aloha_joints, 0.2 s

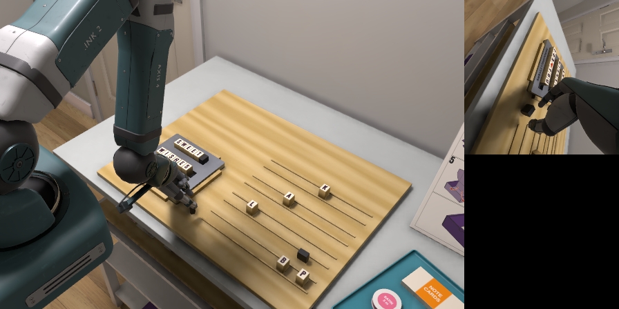R joints -13 61 139 -59 -57, 406 61 859, 36 -44 -83, 54 82 -19, 18, tips 15 24 124, 15 70 125, 6 43 74. Torso joints 791. Base. Camera -41 -484 1627, 54 50 -68, 67 -74 -1
[-0.230, 1.064, 2.429, -1.033, -0.996, 0.19, 0.015, 0.024, 0.124, 0.015, 0.070, 0.125, 0.006, 0.043, 0.074, 0.791, 0.000, 0.000, 0.000]

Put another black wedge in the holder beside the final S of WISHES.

[-0.232, 1.097, 2.421, -1.074, -1.016, 0.19, 0.015, 0.024, 0.125, 0.016, 0.070, 0.125, 0.006, 0.043, 0.074, 0.791, 0.000, 0.000, 0.000]
